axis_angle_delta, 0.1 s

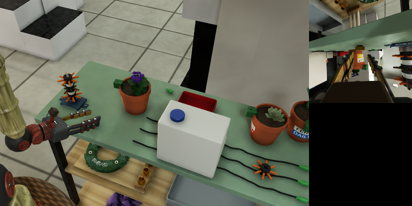R 508 139 47, 90 -30 -32, 32 95 2, 48. Base. Camera -65 -453 914, 62 34 -70, 49 -87 1

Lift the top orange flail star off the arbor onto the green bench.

position: -0.3 0.2 2.1; rotation: 0.56 -0.04 -0.83 7.3
base: 0.0 0.0 0.0
